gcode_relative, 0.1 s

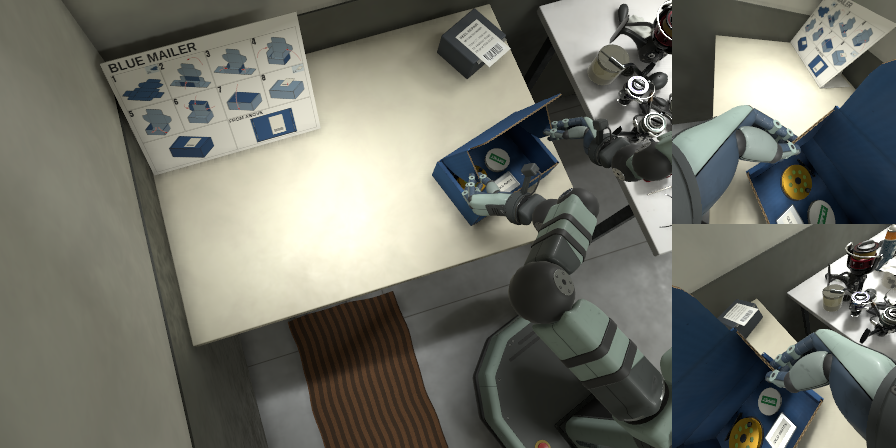R 585 -102 168, 69 50 -52, 32 -86 -39, 3, tips 14 28 105, 19 42 105, 2 44 105, -11 39 102. L 591 101 170, 71 -44 -55, -28 -89 35, 1, tips 14 -33 105, 20 -44 106, 4 -48 105, -10 -39 102. Base. Camera 413 586 1291, 23 -16 -96, -59 -81 -1

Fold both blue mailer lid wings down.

T1 G91 G1 X-5.3 Y-0.6 Z-10.7 A0.6 B-3.8 C1.2 S0.0
T1 M100 (index) -0.3 2.1 2.0
T2 G91 G1 X-6.0 Y0.7 Z-12.0 A0.5 B-3.9 C0.2 S0.0
